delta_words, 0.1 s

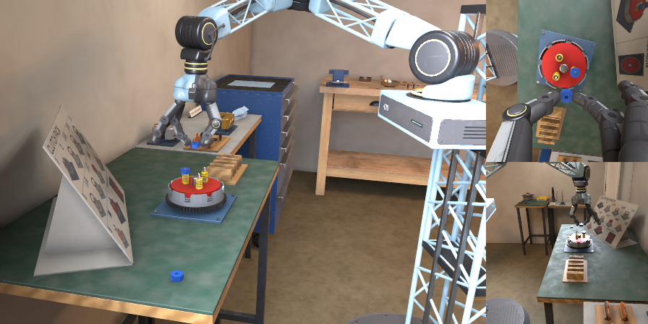R -121 319 1214, -2 100 1, -100 -2 4, 21, tips 0 -24 176, 30 100 174, 0 20 178, -30 101 173. Base. Camera 1353, 1 30 95, 100 -3 0

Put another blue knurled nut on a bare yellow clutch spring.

R right 21 down 15 near 13 ccw 21 close 15t500505499i500501499m500493498r500500500 B500500500
